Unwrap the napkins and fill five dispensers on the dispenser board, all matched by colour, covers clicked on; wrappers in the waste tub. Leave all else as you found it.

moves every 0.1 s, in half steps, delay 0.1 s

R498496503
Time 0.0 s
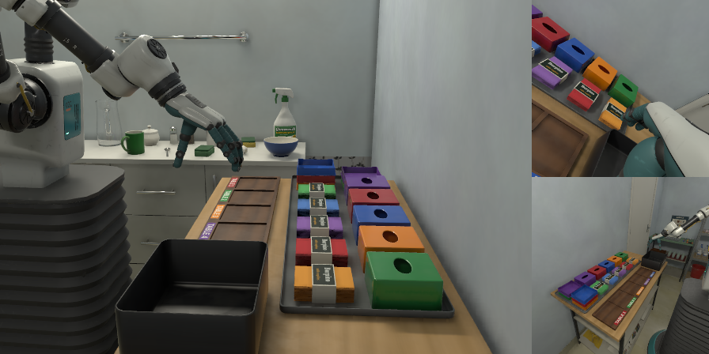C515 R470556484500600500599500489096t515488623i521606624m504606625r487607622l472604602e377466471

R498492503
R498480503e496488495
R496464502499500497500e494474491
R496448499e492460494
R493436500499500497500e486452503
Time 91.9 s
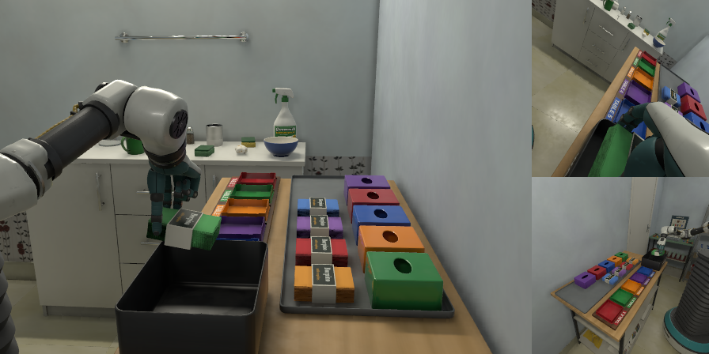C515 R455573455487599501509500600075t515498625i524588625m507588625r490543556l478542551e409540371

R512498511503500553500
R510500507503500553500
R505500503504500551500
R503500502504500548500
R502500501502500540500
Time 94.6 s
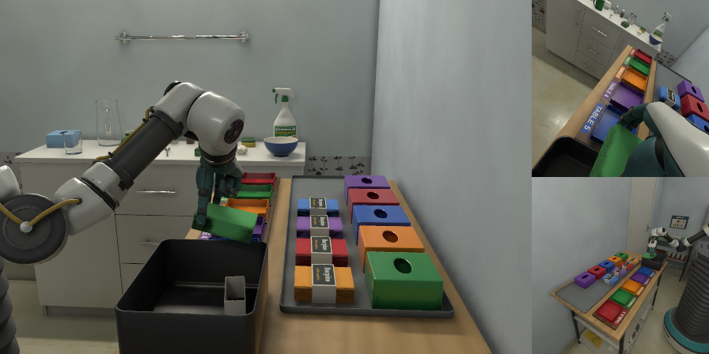C515 R473578476486599502510500599075t515498625i524588625m507588625r490543556l478542551e415562418

R535508552497500479500
R517504528
R505500511
hold
hold
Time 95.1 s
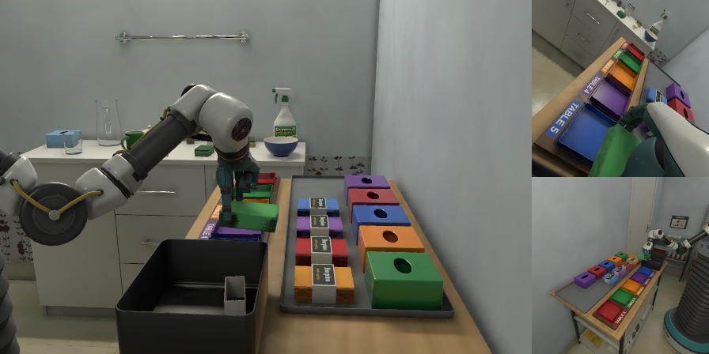C515 R482580487500600500510500599075t515498625i524588625m507588625r490543556l478542551e415562434

hold
B503504500
B507510500
B512518500
B517526500
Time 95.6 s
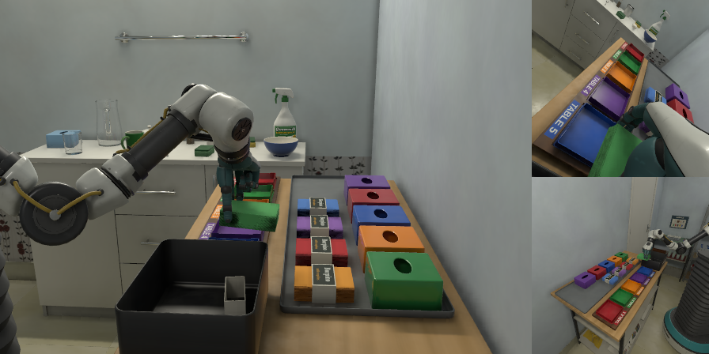C515 R482580488500600500510500599075t515498625i524588625m507588625r490543556l478542551e415562436

B523533500
B527539501
B530544501
B533549501
B537554500
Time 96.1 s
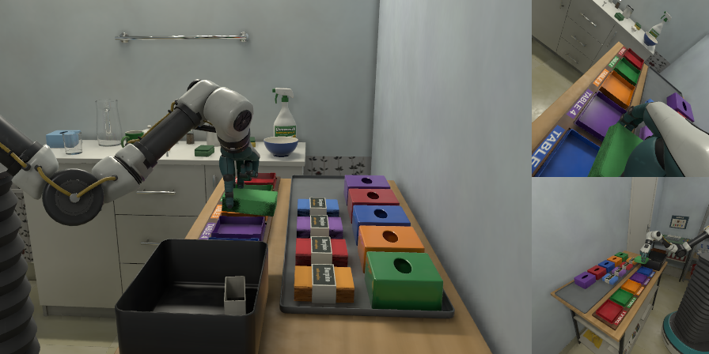C515 R481580511500600500510500600075t515498625i524588625m507588625r490543556l478542551e415562457

B540558500
B541559500
B541560501
R498498499 B541561501
B540560501
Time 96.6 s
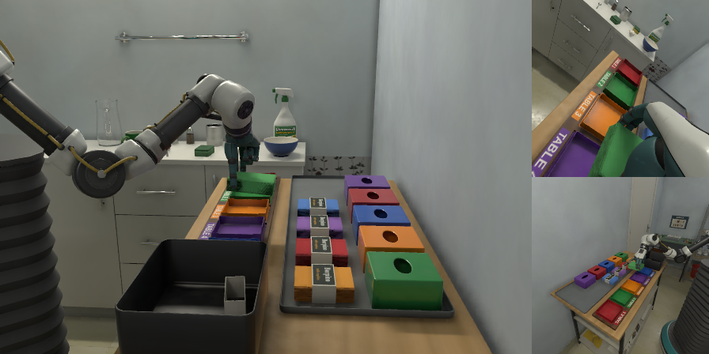C515 R481580547500600500510500600075t515498625i524588625m507588625r490543556l478542551e415562493

B540558501
B538555501
B536552500
B532547500
B528542500
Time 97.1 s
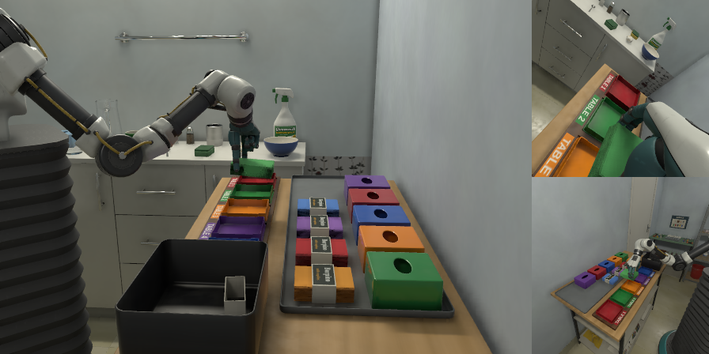C515 R481580583500600500510500600075t515498625i524588625m507588625r490543556l478542551e415562529

B524537501
B520530501
B516522500
B511515500
B505507500
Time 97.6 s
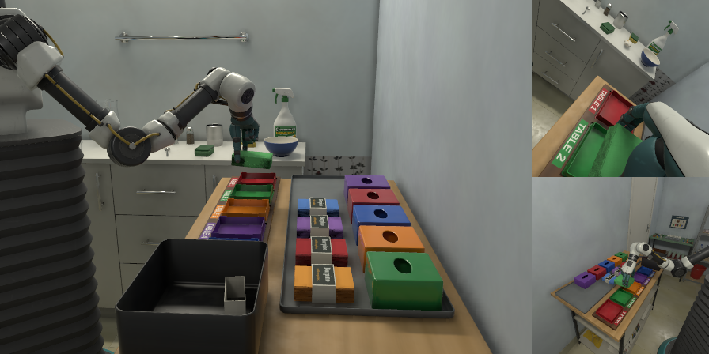C515 R480580605500600500509500600075t515498625i524588625m507588625r490543556l478542551e414562550

hold
hold
hold
hold
hold
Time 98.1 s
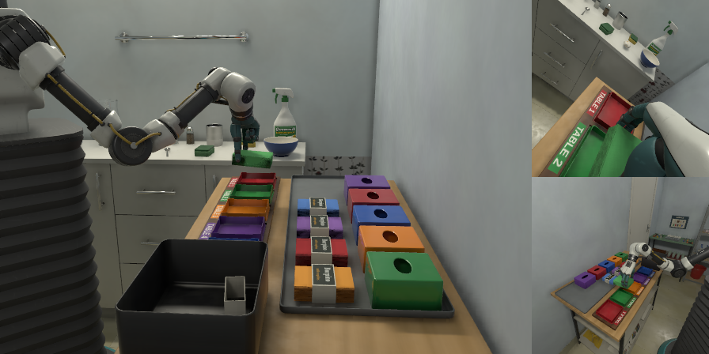C515 R480580606500600500509500600075t515498625i524588625m507588625r490543556l478542551e414562552

hold
hold
hold
R495520504
R491544511503500499500
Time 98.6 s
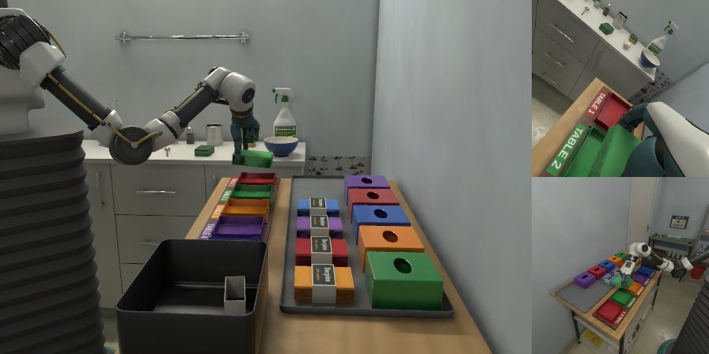C515 R480580607500600500509500600075t515498625i524588625m507588625r490543556l478542551e414562553

R487566516503498499500
R489570517
R492564512
R494548506501500498500
R496524502
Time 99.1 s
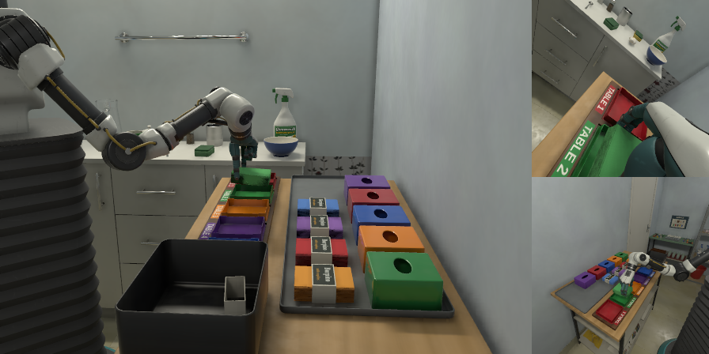C515 R479596610500600501509499600075t515498625i524588625m507588625r490543556l478542551e409566554

hold
hold
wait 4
R496496502
hold
hold
